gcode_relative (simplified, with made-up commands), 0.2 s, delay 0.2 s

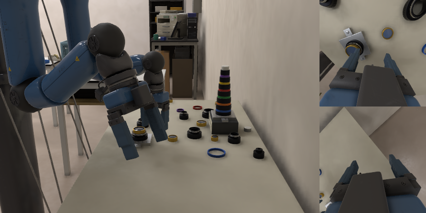R 395 -399 207, 37 -21 -91, -50 -87 0, 94. L 371 72 72, 0 0 -100, 87 -50 0, 74. Base. Camera 468 -1015 480, -7 95 -30, 100 7 -1

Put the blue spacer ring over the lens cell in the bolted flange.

T2 G91 G1 X37.8 Y-14.4 Z-3.0 A0.2 B0.0 C3.1 S73.7
